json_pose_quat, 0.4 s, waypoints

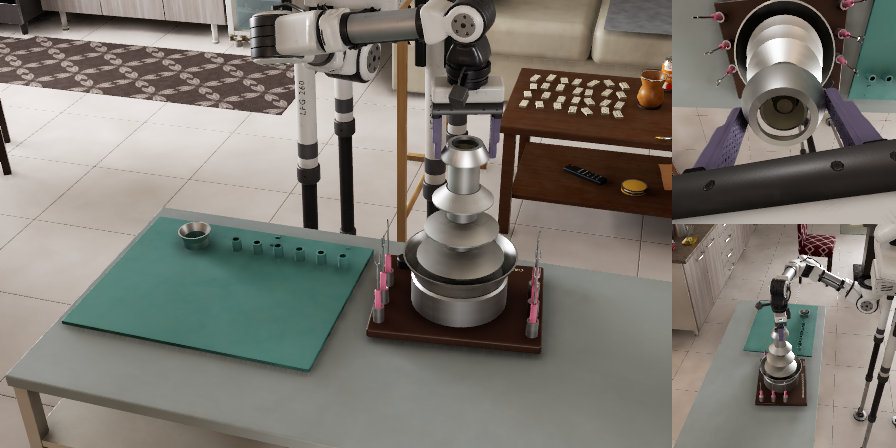R 632 322 323, 0 0 -100, 26 -97 0, 78. Base. Camera 1972 572 1024, -80 -29 -53, -32 95 -4
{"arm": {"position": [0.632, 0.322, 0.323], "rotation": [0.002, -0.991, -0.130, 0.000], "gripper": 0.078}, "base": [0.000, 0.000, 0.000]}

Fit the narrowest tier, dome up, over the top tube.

{"arm": {"position": [0.631, 0.321, 0.317], "rotation": [0.004, -0.992, -0.130, 0.001], "gripper": 0.068}}
